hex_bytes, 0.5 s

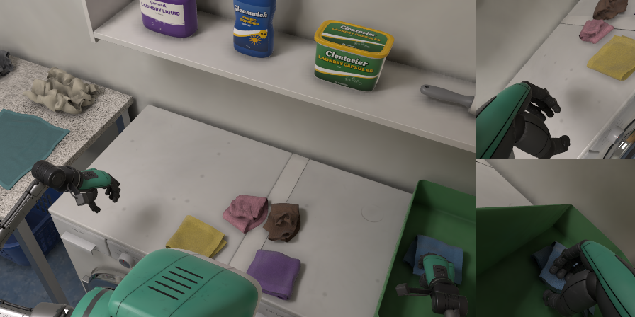R 513 1190 696, 8 94 34, 20 -35 91, 27, tips 15 26 124, 21 68 125, 4 68 125, -12 68 121, -27 70 109. L -362 1060 839, 1 100 1, -70 1 -72, 38, tips 15 -20 125, 21 -73 125, 4 -73 125, -13 -73 122, -27 -75 110. Base. Camera 2066, 0 72 69, 100 0 0

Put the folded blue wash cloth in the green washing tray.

7FD8637FE800800800E2F80084B7FF80078080080078C80280179F8008007938018008008008008008009BC800800800800800800800800800800800800800800800800800800
